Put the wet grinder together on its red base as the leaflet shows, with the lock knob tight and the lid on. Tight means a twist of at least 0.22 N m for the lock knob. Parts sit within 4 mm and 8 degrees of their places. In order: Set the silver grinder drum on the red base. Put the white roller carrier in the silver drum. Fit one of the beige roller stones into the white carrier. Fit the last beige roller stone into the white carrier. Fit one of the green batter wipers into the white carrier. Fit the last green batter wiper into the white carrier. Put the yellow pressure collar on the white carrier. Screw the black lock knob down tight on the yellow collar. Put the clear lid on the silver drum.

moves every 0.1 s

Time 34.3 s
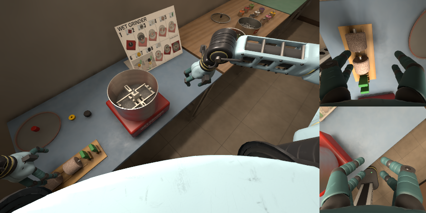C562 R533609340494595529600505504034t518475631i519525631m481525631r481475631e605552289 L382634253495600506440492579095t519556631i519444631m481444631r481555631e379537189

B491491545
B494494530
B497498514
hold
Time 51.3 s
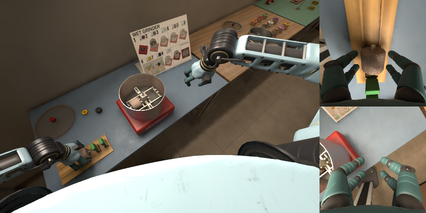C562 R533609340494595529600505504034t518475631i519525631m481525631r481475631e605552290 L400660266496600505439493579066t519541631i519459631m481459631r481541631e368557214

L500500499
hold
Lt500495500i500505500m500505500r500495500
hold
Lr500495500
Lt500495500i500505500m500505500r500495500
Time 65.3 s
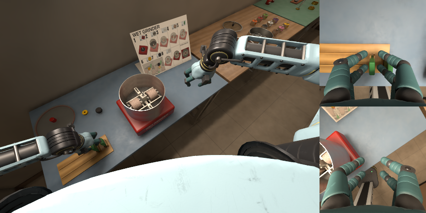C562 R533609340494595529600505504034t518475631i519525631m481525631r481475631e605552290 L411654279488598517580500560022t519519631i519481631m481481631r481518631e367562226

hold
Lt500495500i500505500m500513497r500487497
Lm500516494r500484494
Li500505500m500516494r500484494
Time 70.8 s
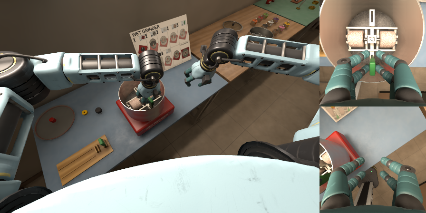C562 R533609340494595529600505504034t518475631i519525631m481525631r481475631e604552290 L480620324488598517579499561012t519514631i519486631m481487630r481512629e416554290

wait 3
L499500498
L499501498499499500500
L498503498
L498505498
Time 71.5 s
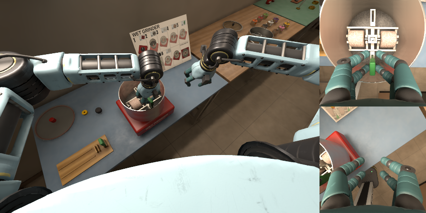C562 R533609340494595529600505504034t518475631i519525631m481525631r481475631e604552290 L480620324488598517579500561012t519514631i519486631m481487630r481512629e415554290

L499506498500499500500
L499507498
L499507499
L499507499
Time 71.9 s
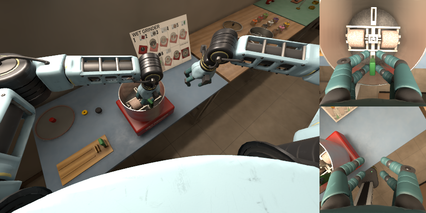C562 R533609340494595529600505504034t518475631i519525631m481525631r481475631e605552290 L480622324487598516579500562012t519514631i519486631m481487630r481512629e416555290

L499507499
L499507498
L499507498
L499507498
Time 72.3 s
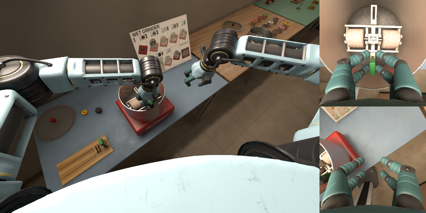C562 R533609340494595529600505504034t518475631i519525631m481525631r481475631e604552290 L480625324487598516578500562012t519514631i519486631m481487630r481512629e416556290

L499507499
L499507499
L500507499
L500507498
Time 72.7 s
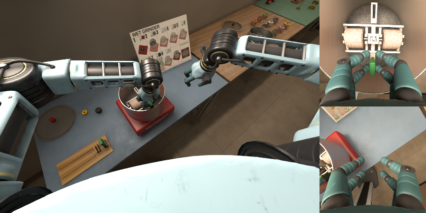C562 R533609340494595529600505504034t518475631i519525631m481525631r481475631e604552290 L480628324487598516578500562012t519514631i519486631m481487630r481512629e416557290

L499507498
L499507498
L499507499
L499505499
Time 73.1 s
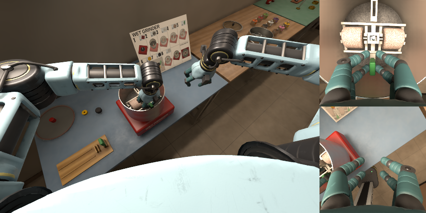C562 R533609340494595529600505504034t518475631i519525631m481525631r481475631e604552290 L480630324487598516578500562012t519514631i519486631m481487630r481512629e416559290

hold
hold
hold
L499499499m500512495r500489495
L499497499m500504499r500496499
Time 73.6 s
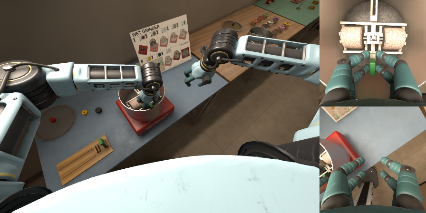C562 R533609340494595529600505504034t518475631i519525631m481525631r481475631e604552290 L480631324487598516578500562012t519514631i519486631m481487630r481512629e417559290

L499491499t500501500i500499500m500499500r500501500
L499483498t500504500i500496500m500497500r500503500
L498469498m500496500r500503500
L498460497i500496500
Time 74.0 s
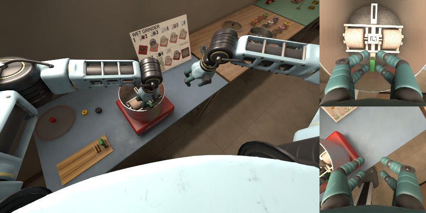C562 R533609340494595529600505504034t518475631i519525631m481525631r481475631e604552290 L480625324487598516578500562018t519518631i519483631m481484630r481515630e416557290

L498466497t500502500i500497500m500499500
Lm500499501r500502501
L498492498m500499501r500503501
hold
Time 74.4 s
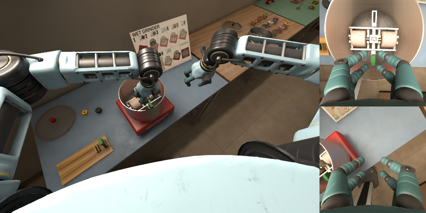C562 R533609340494595529600505504034t518475631i519525631m481525631r481475631e604552290 L479618323487598516578500562022t519519631i519481631m481482631r481517631e415553290

Lm500499501
Lm500499500
L498498497t500507500i500493500m500492500r500508500
L495495495
L488490489500500499500
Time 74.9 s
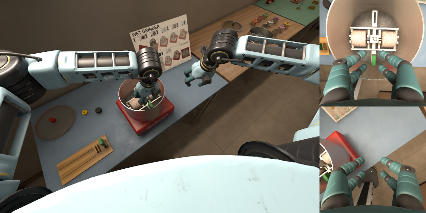C562 R533609340494595529600505504034t518475631i519525631m481525631r481475631e604552290 L479617323487598516578500562031t519524631i519477631m481477631r481523631e414553289

L478484482501501497500
L468480474501501496500
L459479467501501496500
L453483461500501497500
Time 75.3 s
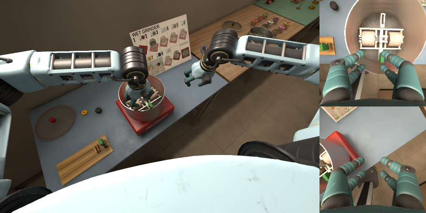C562 R533609340494595529600505504034t518475631i519525631m481525631r481475631e604552290 L471612316491598518579496561036t519526631i519474631m481474631r481526631e402550284

L450490458
L449500457497500500500
L450510458495500501500
L452522460494500502500
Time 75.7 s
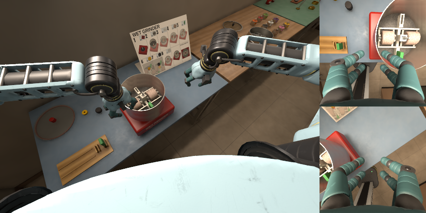C562 R533609340494595529600505504034t518475631i519525631m481525631r481475631e605553290 L455611304493598517579495561036t519526631i519474631m481474631r481526631e386550272

L455533463495500502500e467510460
L458541466496500501500e471514458
L459545467496500500500
L460547468
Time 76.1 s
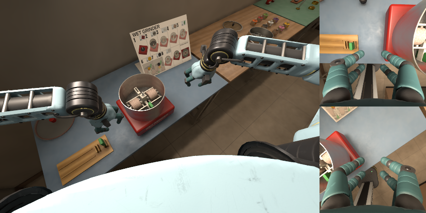C562 R533609340494595529600505504034t518475631i519525631m481525631r481475631e605553290 L441622292492599512579499561036t519526631i519474631m481474631r481526631e376554258

L460547468497500499500
L462545469
L466541470498501499500
L473534474
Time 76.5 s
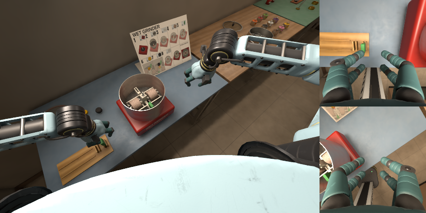C562 R533609340494595529600505504034t518475631i519525631m481525631r481475631e605553290 L429637283494599509579500561036t519526631i519474631m481474631r481526631e369559242

L482524480
L489515487
L495510493
L498507497
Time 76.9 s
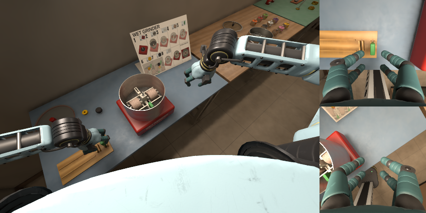C562 R533609340494595529600505504034t518475631i519525631m481525631r481475631e605553290 L424644278494599509580500560036t519526631i519474631m481474631r481526631e368560235

hold
L501502499
L501501498
hold
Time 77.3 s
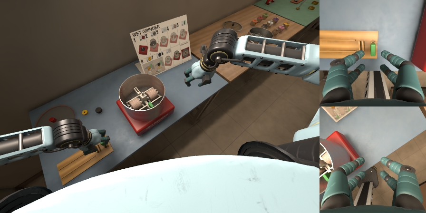C562 R533609340494595529600505504034t518475631i519525631m481525631r481475631e605553290 L424645278494599509580500560036t519526631i519474631m481474631r481526631e368561235

hold
L500500499
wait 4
L501500499
hold
hold
hold
L501505500t500495500i500505500m500505500r500496500
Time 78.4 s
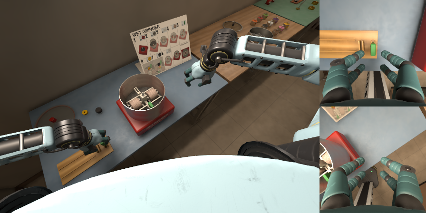C562 R533609340494595529600505504034t518475631i519525631m481525631r481475631e605553290 L424646278494599509580500560036t519526631i519474631m481474631r481526631e368561235

L502510500499500500500
L502516500t500495500i500505500m500505500r500496500
L501520499t500497500i500504500m500504500r500496500
L501519499t500497499i500504499m500504499
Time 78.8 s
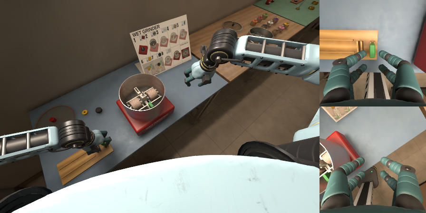C562 R533609340494595529600505504034t518475631i519525631m481525631r481475631e605553290 L424650278494599508580501560025t519521631i519479631m481479631r481522631e369563238

L500516499t500493498i500510497m500510497r500491498
L500510499t500498499i500503499m500503499r500498499
Lt500501501i500499501m500499501r500500501
Lt500503501
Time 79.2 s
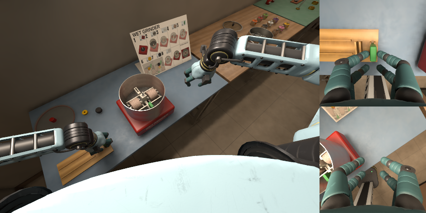C562 R533609340494595529600505504034t518475631i519525631m481525631r481475631e605553290 L424654278494600508580501560017t519517630i519484630m481484630r481517630e369564239

Lr500502501
hold
Li500499500
hold
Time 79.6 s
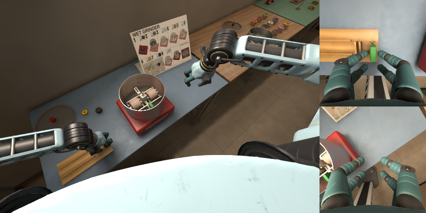C562 R533609340494595529600505504034t518475631i519525631m481525631r481475631e605553290 L424654278494600508580500560021t519519631i519481631m481481631r481519631e369564239

L500500499t500495500i500506500m500505500r500495500
L500501499i500505500
Li500505500m500506500
L500501499t500495500i500506500m500506500r500495500
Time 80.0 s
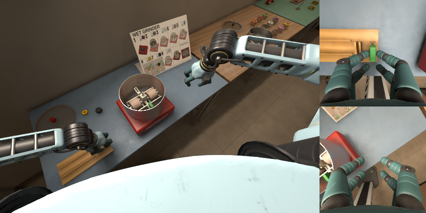C562 R533609340494595529600505504034t518475631i519525631m481525631r481475631e605553290 L424655278494599508580500560013t519515631i519485631m481486631r481515631e369564239

Lt500495500m500506500r500495500
Lt500501500i500501500m500506500r500495500
Lt500501500i500500499m500506500r500495500
Lm500505500r500495500
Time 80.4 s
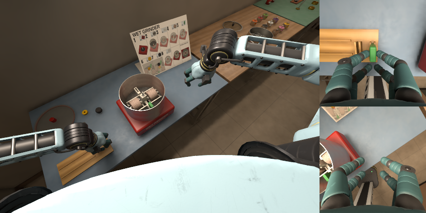C562 R533609340494595529600505504034t518475631i519525631m481525631r481475631e605553290 L424655278494599508580500560012t519515631i519486632m481492631r481510631e369564240

L500499499r500495500
L500494500t500498499i500502499m500502499r500499499
L499485503t500494498i500509497m500508496r500494497e498491499
L499471509t500490496i500515494m500514493r500488494
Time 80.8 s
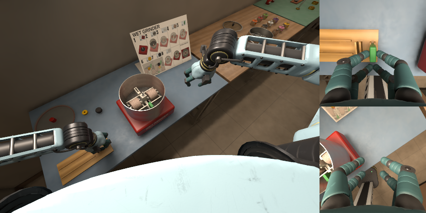C562 R533609340494595529600505504034t518475631i519525631m481525631r481475631e605553290 L424653278494599508580500560011t519514631i519486631m481494631r481508631e369564239

L498458516t500489495i500518492m500516491r500485492
L497447524
L497438528t500490496
L499431528
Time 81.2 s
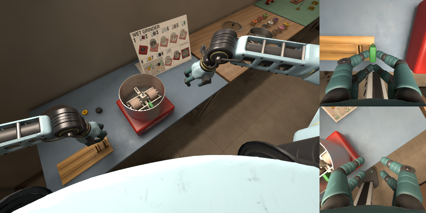C562 R533609340494595529600505504034t518475631i519525631m481525631r481475631e605553290 L423638285494599508580500560008t519512630i519488631m481496630r481507630e368558238

L503427525
L509423519500500500500
L514422513e504473515
L517421505
